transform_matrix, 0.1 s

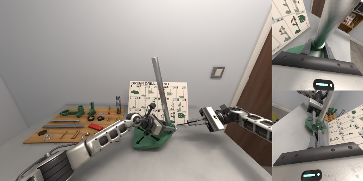R 486 -318 125, 13 95 -27, 82 5 57, 4. L 502 -215 94, 15 -91 -39, -97 -20 9, 38. Base. Head -5 21. Camera 134 -8 448, 93 -8 -36, -8 -100 0
right matrix: -0.554 0.823 0.127 0.486 0.294 0.051 0.954 -0.318 0.779 0.566 -0.270 0.125; gripper: 0.004
left matrix: 0.164 -0.975 0.153 0.502 -0.369 -0.204 -0.907 -0.215 0.915 0.092 -0.393 0.094; gripper: 0.038
base: 0.000 0.000 0.000
head: -0.083 0.365

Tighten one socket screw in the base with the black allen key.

right matrix: -0.804 0.580 0.129 0.485 0.263 0.153 0.953 -0.316 0.533 0.800 -0.276 0.125; gripper: 0.000
left matrix: 0.160 -0.975 0.153 0.502 -0.363 -0.203 -0.909 -0.214 0.918 0.090 -0.387 0.097; gripper: 0.001
head: -0.082 0.365
